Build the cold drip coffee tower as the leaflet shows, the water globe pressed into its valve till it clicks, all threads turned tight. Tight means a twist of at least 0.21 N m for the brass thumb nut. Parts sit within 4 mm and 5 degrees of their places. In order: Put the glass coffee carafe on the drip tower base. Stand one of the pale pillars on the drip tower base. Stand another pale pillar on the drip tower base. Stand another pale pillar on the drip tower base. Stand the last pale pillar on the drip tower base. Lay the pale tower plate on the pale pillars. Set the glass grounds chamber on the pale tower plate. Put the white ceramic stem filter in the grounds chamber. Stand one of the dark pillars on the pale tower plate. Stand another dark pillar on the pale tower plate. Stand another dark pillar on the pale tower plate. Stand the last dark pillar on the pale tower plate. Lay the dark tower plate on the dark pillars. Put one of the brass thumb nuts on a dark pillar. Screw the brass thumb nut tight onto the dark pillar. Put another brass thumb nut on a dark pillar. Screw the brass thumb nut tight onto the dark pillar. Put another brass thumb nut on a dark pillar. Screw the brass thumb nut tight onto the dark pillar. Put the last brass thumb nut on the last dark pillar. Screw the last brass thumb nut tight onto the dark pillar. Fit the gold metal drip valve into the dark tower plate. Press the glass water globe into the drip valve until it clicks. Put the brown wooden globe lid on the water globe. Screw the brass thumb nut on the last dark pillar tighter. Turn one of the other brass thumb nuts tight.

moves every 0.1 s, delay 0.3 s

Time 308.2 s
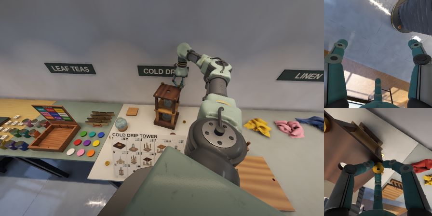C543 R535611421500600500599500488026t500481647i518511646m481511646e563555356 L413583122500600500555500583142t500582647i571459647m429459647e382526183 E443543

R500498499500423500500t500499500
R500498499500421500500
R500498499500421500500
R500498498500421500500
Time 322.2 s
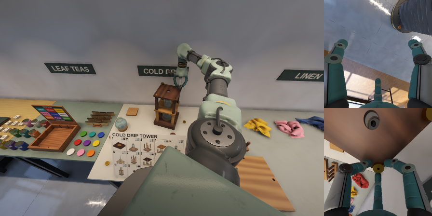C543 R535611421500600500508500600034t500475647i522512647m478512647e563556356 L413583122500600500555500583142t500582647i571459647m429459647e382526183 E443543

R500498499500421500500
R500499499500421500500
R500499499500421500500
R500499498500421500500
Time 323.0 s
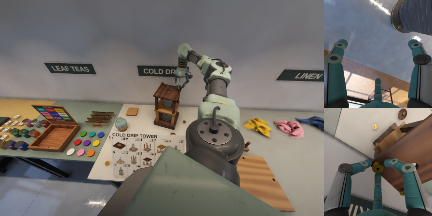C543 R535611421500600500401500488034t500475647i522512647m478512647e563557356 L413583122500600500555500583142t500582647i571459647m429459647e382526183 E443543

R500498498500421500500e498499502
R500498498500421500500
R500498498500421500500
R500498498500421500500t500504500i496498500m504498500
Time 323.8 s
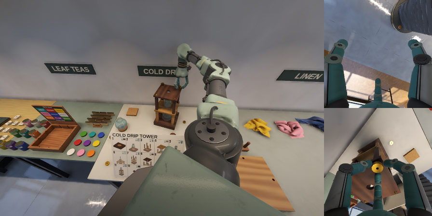C543 R535611421500600499532499405031t500477647i520512647m479512647e563557356 L413583122500600500555500583142t500582647i571459647m429459647e381526183 E443543

R501498498i499500500m505497500
R500499498500501500500t500503499i497498498m503498498
R500499498501525500500t500507497i493496496m506496496
R500499498501549500500t500508497i492495496m507496496
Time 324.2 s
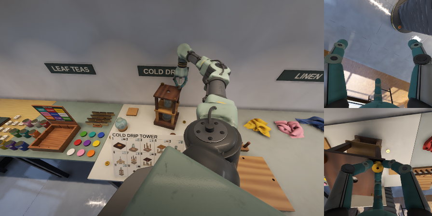C543 R536611421500600499578499437025t500478647i517510647m483510647e562558356 L413583122500600500555500583142t500582647i571459647m429459647e381526183 E443543

R500498498500567500500
R501498498500575500500t500506498
R501498499500578500500i492496497m506495497
R501498499500580500500i491496496m507494496
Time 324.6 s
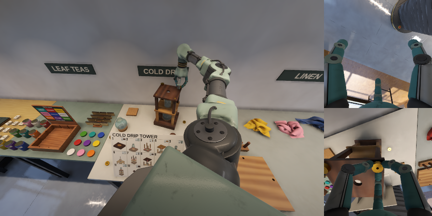C543 R535612421500600500556499417022t500480646i516509646m485510646e563558356 L413583122500600500555500583142t500582647i571459647m429459647e381526183 E443543

R501498498500580500500t500507498m508494496
R501498498500580500500t500508497i490495495m509493495
R501498498500579500500t500509497i489494495m510493495
R501498498500580500500e499496500 Le501501502
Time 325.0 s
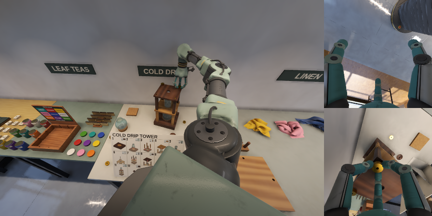C543 R535612421500600499473499404022t500480646i516509646m484509646e563558356 L413583122500600500555500583142t500582647i571459647m429459647e382526183 E443543

R501498498500580500500i490494495
R501498498500580500500
R501498498500580500500
R500498498500580500500
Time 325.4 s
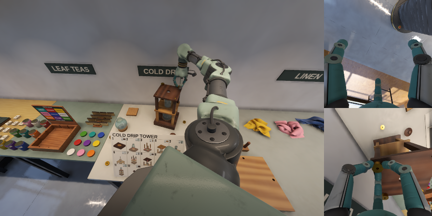C543 R535611421499600500408499460021t500480647i515510646m484509646e563557356 L413583122500600500555500583142t500582647i571459647m429459647e382526183 E443543

R500498498500580500500
R500498498500579500500
R501498498500579500500
R501498498500579500500
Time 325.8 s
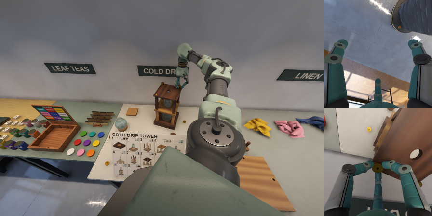C543 R535611421500600500411500546021t500480647i515510646m484510646e564556356 L413582122500600500555500583142t500582647i571459647m429459647e382525183 E443543

R500498498500580500500
R500498498500580500500
R500498498500580500500
R500498498500579500500
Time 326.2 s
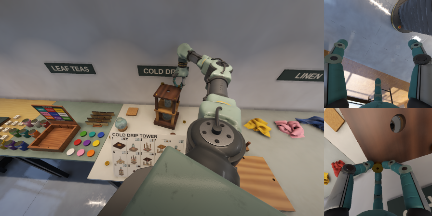C543 R536611421500600500479500598021t500480647i515510646m485510646e564556356 L413582122500600500555500583142t500582647i571459647m429459647e382525183 E443543

R500498498500579500500
R500498498501579500500
R500498499501580500500
R500498499500576500500e497496501 Le500501501
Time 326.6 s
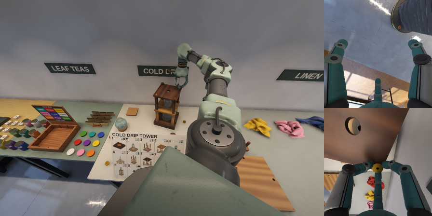C543 R535611421500600500563500578021t500480647i515510646m485510646e563556356 L413582122500600500555500583142t500582647i571459647m429459647e382526183 E443543

R500498498500555500500
R500498498500531500500
Rt500506497i493496497m506495497
hold
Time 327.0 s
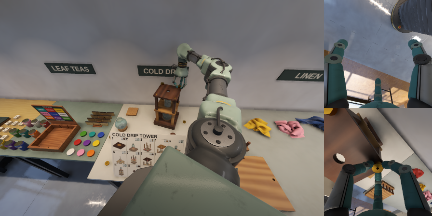C543 R535611421500600500600500503021t500480647i515510646m485510646e563556356 L413583122500600500555500583142t500582647i571459647m429459647e382526183 E443543

hold
hold
R500498498500499500500t500503499i496498499m503498499
R500498498500498500500t500500501i499500500m501500500
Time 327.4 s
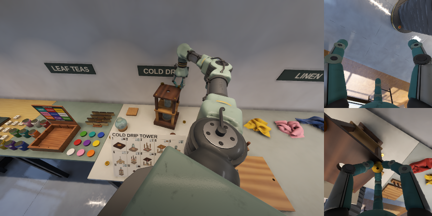C543 R535611421500600500599500486022t500480646i516510646m484510646e563555356 L412583122500600500555500583142t500582647i571459647m429459647e382526183 E443543

Rt500498500i501501500m499501500
R500498498500494500500t500497500i502501500m498501500
R501498499500476500500t500496499i503502499m496502499
R501498499500454500500i503502500
R501498498500437500500i503501500
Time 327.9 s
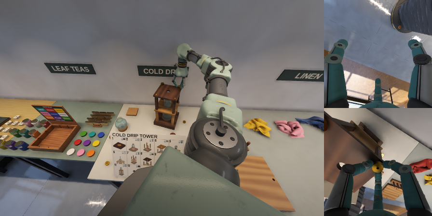C543 R535611421500600500599500487025t500479647i517511647m483511647e563555356 L413583122500600500555500583142t500582647i571459647m429459647e382526183 E443543

R500498498500429500500i503501500m497501500
R501498498500427500500
R501498498500426500500
R501498498500426500500i501500500
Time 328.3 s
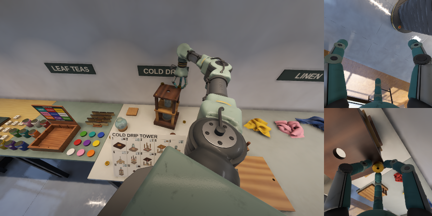C543 R535611421500600500593500536032t500475646i520513647m480512646e563555356 L413583122500600500555500583142t500582647i571459647m429459647e382526183 E443543

R500499498500426500500
R500498499500426500500
R500498499500425500500
R500498499500425501500
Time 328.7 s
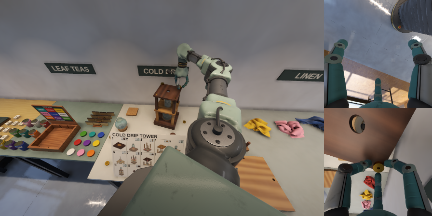C543 R536611421501600500537500593034t500475646i522513646m478513646e563556356 L413583122500600500555500583142t500582647i571459647m429459647e382526183 E443543

R500498498500425501500
R500498498500426500500
R501498498500426500500
R501499498500426500500
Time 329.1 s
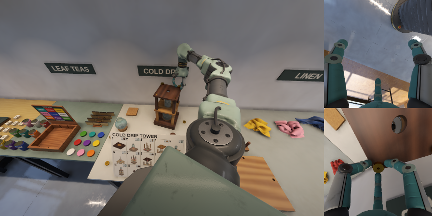C543 R535611421500600500456500590034t500475646i522513646m478513646e563556356 L413583122500600500555500583142t500582647i571459647m429459647e382526183 E443543

R500499498500426500500e498498501 Le500501502
R500498498500426500500
R500498499500425500500
R501498499500425500500
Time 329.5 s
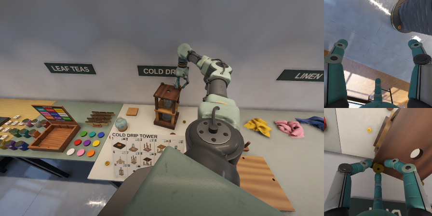C543 R536611421500600500404500529034t500475646i522513646m478513646e563557356 L413583122500600500555500583142t500582647i571459647m429459647e382526183 E443543

R500498498500425500500t500503500i497498500m503498500
R500498498500426500500t500504500i496497500
R500498498500430500500
R501498498500449500500t500504500i496498500m503498500
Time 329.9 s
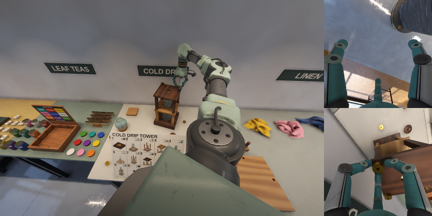C543 R535611421500600499414499449034t500475646i522513646m478513646e563556356 L413583122500600500555500583142t500582647i571459647m429459647e382526183 E443543

Rt500504500i496498500m503498500
Rt500499500i496498500m501500500
R500498498501495501500t500501500i499499500
R500498498500481501500t500505498i494496497m507497497
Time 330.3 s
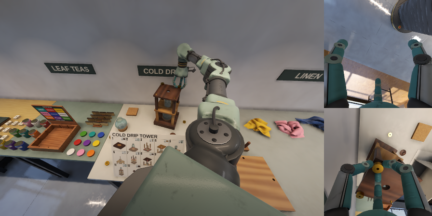C543 R536611421500600499468499405026t500479646i517510647m481511646e563557356 L413583122500600500555500583142t500582647i571459647m429459647e382526183 E443543

R500497499500463500500t500511496i489493494m513493494
R500497499500448500500m512493495
R500497498500444500500t500509496
R500497498500458500500m510494495
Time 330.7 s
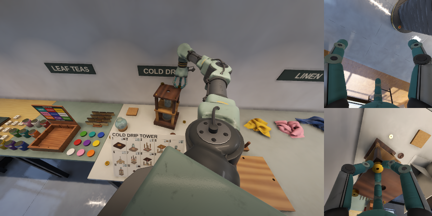C543 R536611421500600499483499402024t500480646i516509647m482510646e563557356 L413583122500600500555500583142t500582647i571459647m429459647e382526183 E443543

R500498498
R500499498501495500500
R500500498501507500500
R500501498500511500500
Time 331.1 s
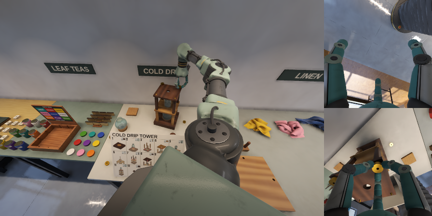C543 R535611421500600499536499407022t500481646i515509646m483510646e563557356 L412583122500600500555500583142t500582647i571459647m429459647e382526183 E443543

R501501498500513500500
R501501498500516500500
R500501499500523500500t500510496i488493494m510492495
R501501499500539500500t500511495i486493493m512491494
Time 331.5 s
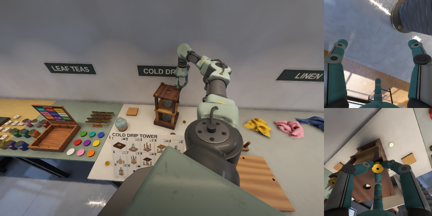C543 R535611421500600500532499405022t500481646i516509646m483510646e563557356 L413583122500600500555500583142t500582647i571459647m429459647e382526183 E443543

R501501499500555500500t500512494i485492491m513490492
R501501499500567500500
R500501498500572500500
R500500498500574500500i486492492m513491493
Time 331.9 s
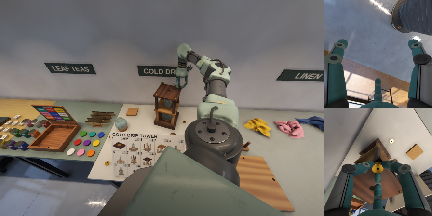C543 R535611421500600500502500400022t500481646i516509646m483510646e563557357 L413583122500600500555500583142t500582647i571459647m429459647e382526184 E443543

R501500498500575500500
R501500499500575500500
R501500499500575500500e500497501
R501500499500575500500
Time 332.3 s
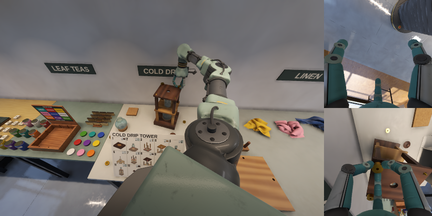C543 R535612421500600500431500428021t500481646i515508646m483509645e563557356 L413583122500600500555500583142t500582647i571459647m429459647e382526184 E443543

R501500498500575500500
R501500498500575500500
R501500498500575500500
R501500498500575500500
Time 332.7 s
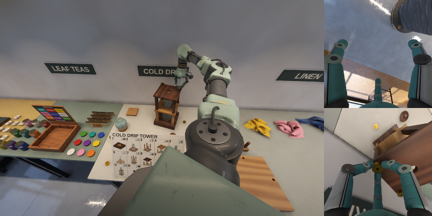C543 R535612421500600500400500502021t500481646i515509646m483509645e563557356 L412583122500600500555500583142t500582647i571459647m429459647e382526184 E443543

R501500499500574500500
R501500498500574500500
R501500498500574500500
R501500498500575500500
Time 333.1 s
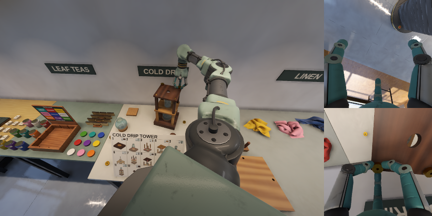C543 R535612421500600501434500575021t500481646i515509646m483509645e564557356 L413583122500600500555500583142t500582647i571459647m429459647e381526183 E443543

R501500498500571500500
R501500498500552500500
R500500498500530500500
hold
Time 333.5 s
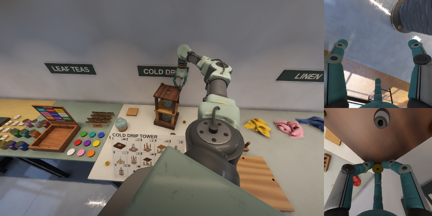C543 R535612421500600500510500599021t500481645i516508646m483510645e564557356 L413583122500600500555500583142t500582647i571459647m429459647e381526183 E443543

hold
hold
Ri484493492m511490493
R501499499500509500500
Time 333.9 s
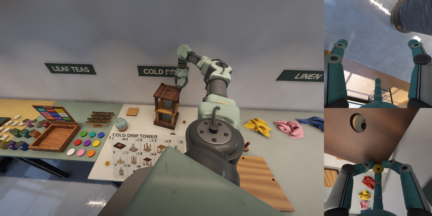C543 R535612421500600500544500590021t500481645i517508646m484510645e563557356 L413583122500600500555500583142t500582647i571459647m429459647e381526183 E443543

R501498499500525500500
R500498499500531500500
R500498498500524500500
hold
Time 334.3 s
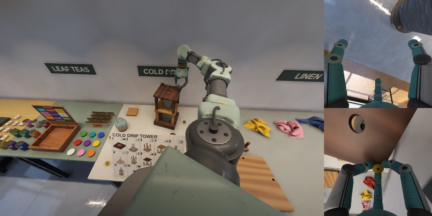C543 R535612421500600500548500588021t500481645i517508646m484509645e563557356 L413583122500600500555500583142t500582647i571459647m429459647e381526183 E443543

hold
Ri482494492m511489494
hold
R501498498500503500500
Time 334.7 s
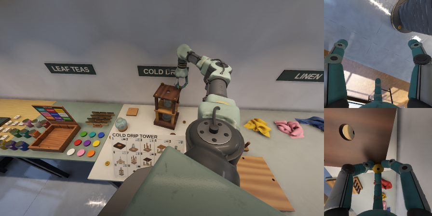C543 R535612421500600500568500573021t500481645i517507646m484509645e563557356 L413583122500600500555500583142t500582647i571459647m429459647e381526183 E443543

R501498499500517500500
R500498499500531500500
R500498499500529500500i481495491m510490494
R500498498500519500500
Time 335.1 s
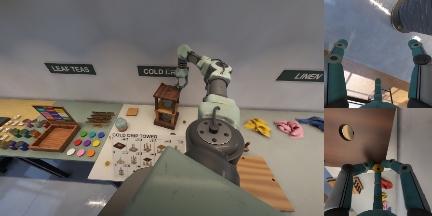C543 R535612421500600500570500572021t500481645i517507646m484509645e563557356 L413583122500600500555500583142t500582647i571459647m429459647e381526183 E443543

Ri482498492m512488492
hold
hold
hold
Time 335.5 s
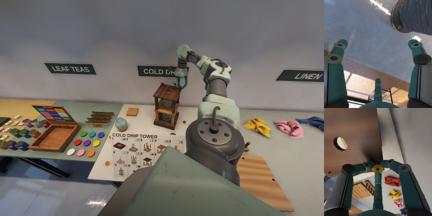C543 R535612421500600500587500550021t500482645i516506646m483510646e563557356 L413583122500600500555500583142t500582647i571459647m429459647e382526183 E443543

R501498498500517500500i482500492m512486492
R501498498500531500500
R500498499500530500500
R500499499501519500500i481501492m511484492
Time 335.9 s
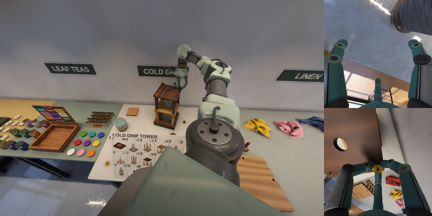C543 R535612421500600500587500549021t500482645i516506646m483510646e563557356 L413583122500600500555500583142t500582647i571459647m429459647e381526183 E443543

hold
Rt501510496i481503493
Rt501510496i481504493m510482492
hold
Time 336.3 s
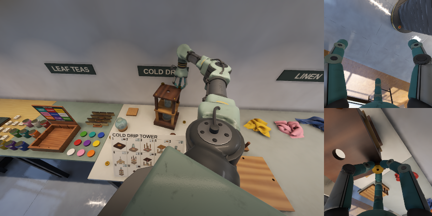C543 R535612421501600500597500523020t500482645i516505645m483512646e563557356 L413583122500600500555500583142t500582647i571459647m429459647e381526183 E443543

R500498498500500500500t500505498i492499497m507492497
R500498498500499500500t500500499i500499500m501500500
R500498498500498500500t500498500i501500500m499501500
Rt500497500i502502500m498501500
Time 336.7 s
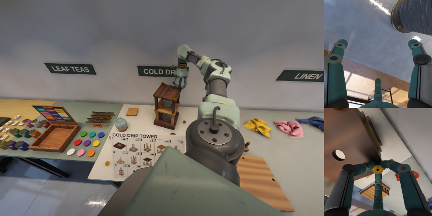C543 R535612421501600500598499522020t500483645i515506645m483511646e563557356 L413583122500600500555500583142t500582647i571459647m429459647e381526183 E443543

R501498498500487500500t500497500i502503500m497501500
R501498498500466500500
R501498498500447500500
R501498498500435500500i501501499
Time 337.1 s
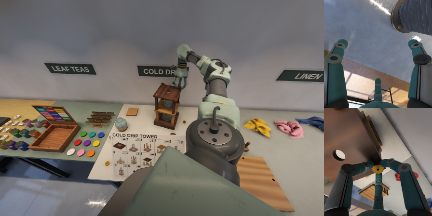C543 R535612421501600500597499524025t500480645i518505646m482513647e563557356 L413583122500600500555500583142t500582647i571459647m429459647e381526183 E443543

R500497498500430500500i500501499
R500498499500429500500i500500499
R500498499500440500500t500502501i500504501m504496500
R500498498500462500500
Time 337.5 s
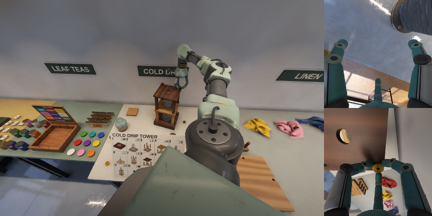C543 R536612421501600500569499572029t500478645i520508646m480514647e563557356 L413583122500600500555500583142t500582647i571459647m429459647e381526183 E443543

Rt500502501m504496500
Rt500504501m504496500
R500498499500498500500t500504500m500499499
Rt500502499i497498499m504497498
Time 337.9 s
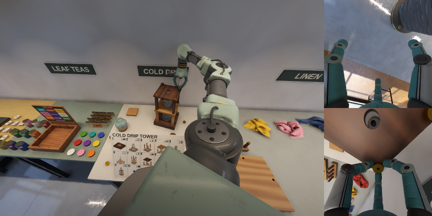C543 R535612421501600500516500599027t500479646i520511646m482511647e563557356 L413583122500600500555500583142t500582647i571459647m429459647e381526183 E443543

Rt500504497i493496497m508495496
Rt500506496i490494495m512493494
R500498498t500507497i491495496
R500498498500501501500t500509496i490494495m513494494
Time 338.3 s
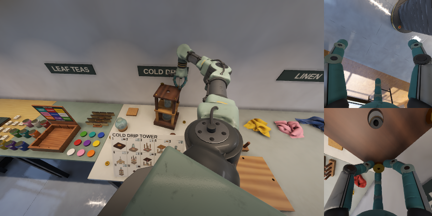C543 R535612421501600500513500599025t500481647i519511646m483510647e563557356 L413583122500600500555500583142t500582647i571459647m429459647e381526183 E443543

R501498498500511501500m512494494
R501499498500527500500
R500499498500542500500
R500498498500551500500i487496495m511492494
R500498499500546500500t500510495i484497494m511489493
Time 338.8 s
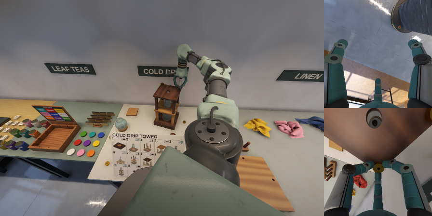C543 R535612421500600500518500598022t500482646i518509645m485509646e563557356 L412583122500600500555500583142t500582647i571459647m429459647e381526183 E443543

R500498499500530500500t500509496i486501495m509488494
Rt500510496i484502495m510485493
Rt500511495i482503494m511482491
R501498498501502500500t500512494i481503493m512480490
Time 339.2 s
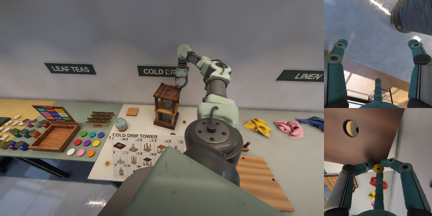C543 R535612421500600500564500577021t500482645i519504645m487513646e563557356 L413583122500600500555500583142t500582647i571459647m429459647e381526183 E443543

Ri481504493m511480490
Ri481505493m511479490
hold
R500498498500503500500t500511495i480506493m510478490
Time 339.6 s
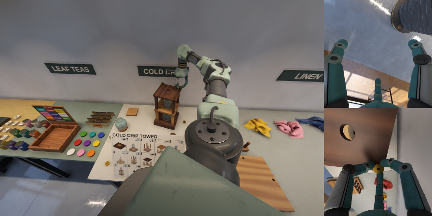C543 R535612421500600500569500572021t500483645i518504645m487514646e563557356 L413583122500600500555500583142t500582647i571459647m429459647e381526183 E443543

R500498498500513500500
R500498499500523500500i481507493m510477490
R500498499500522500500
hold
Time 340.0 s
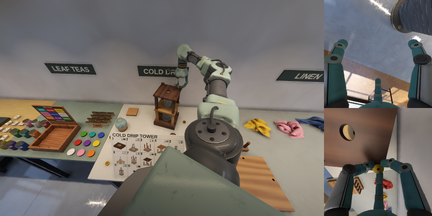C543 R536612421501600500570500571021t500483645i518505645m486513646e563557356 L413583122500600500555500583142t500582647i571459647m429459647e381526183 E443543

hold
hold
hold
hold
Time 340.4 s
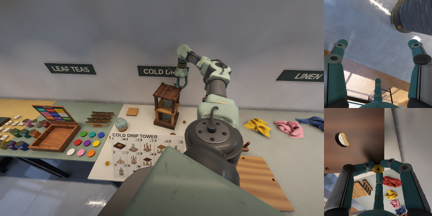C543 R535612421501600500583500556021t500483645i517505645m486513646e563557356 L413583122500600500555500583142t500582647i571459647m429459647e381526183 E443543

Rt500506497i491501497m508490495
Rt500501500i501498500m500501500
Rt500500499i506493500m498502500
R500499498t500499499i506496500m496502500
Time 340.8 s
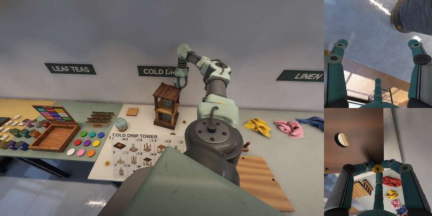C543 R535612421501600500583499556021t500481646i513512644m486511646e563557356 L413583122500600500555500583142t500582647i571459647m429459647e381526183 E443543

Rt500498499i504499499m495502500
Rt500493500i507503500m492503500
R501498498t500493501i507506501m492502500
Rt500494501i504505502m494500501
